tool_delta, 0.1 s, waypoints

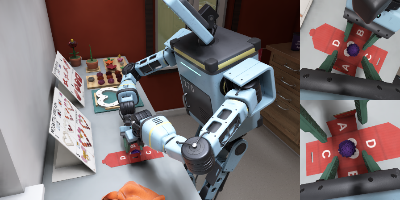R -94 843 999, 15 81 -56, -97 0 -26, 62. L -82 783 947, -19 93 31, 89 3 46, 65. Base. Camera 860, -1 49 87, 100 2 0

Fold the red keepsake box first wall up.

R497500503500499500500 L497505494507501485500 B499500500
